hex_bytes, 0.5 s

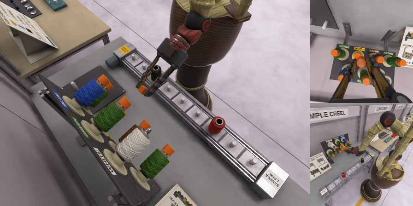R -47 514 364, -64 52 -56, 73 17 -67, 32. Base. Camera 820, -2 86 50, 100 2 0

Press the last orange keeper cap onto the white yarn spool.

413C66819849527980DD5800800800
